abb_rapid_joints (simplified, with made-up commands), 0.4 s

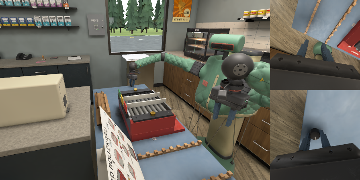R joints 113 81 -116 112 -88 81 1, 654 -551 21, 7 3 -100, -48 88 0, 31. L joints 114 81 -87 113 105 -113 -131, 582 534 282, 0 0 -100, 24 -97 0, 42. Torso joints 487. Base. Camera 1038 898 613, -26 -88 -40, -96 28 0
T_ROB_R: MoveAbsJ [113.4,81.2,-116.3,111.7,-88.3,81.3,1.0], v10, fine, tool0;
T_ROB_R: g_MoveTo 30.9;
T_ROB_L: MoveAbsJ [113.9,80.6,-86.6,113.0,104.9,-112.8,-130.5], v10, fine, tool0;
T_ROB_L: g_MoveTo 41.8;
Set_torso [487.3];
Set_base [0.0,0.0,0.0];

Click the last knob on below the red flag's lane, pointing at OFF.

T_ROB_R: MoveAbsJ [118.2,80.3,-113.1,114.0,-84.7,88.4,6.6], v200, fine, tool0;
T_ROB_R: g_MoveTo 0.0;
T_ROB_L: MoveAbsJ [114.0,80.5,-86.5,112.8,105.0,-113.0,-130.5], v10, fine, tool0;
Set_torso [485.3];
Set_base [0.0,0.1,0.0];
